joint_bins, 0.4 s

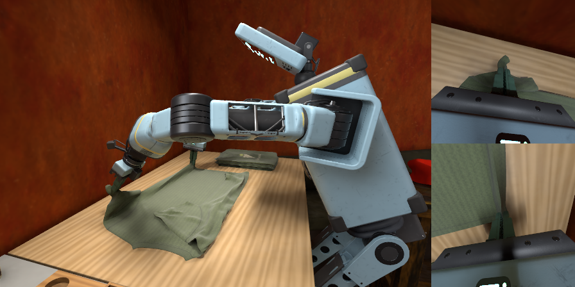R joints 115 35 -103 73 88 -70 -51, 636 -255 45, 14 1 -99, 99 0 14, 4. L joints 124 34 -116 79 68 -46 58, 713 249 92, 59 0 -81, -1 -100 -1, 3. Torso joints 406. Base. Camera 145 919 427, 29 -93 -21, -95 -30 1

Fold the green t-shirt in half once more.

134 142 126 160 110 135 150 4 143 149 130 172 111 112 151 2 128 128 128 128
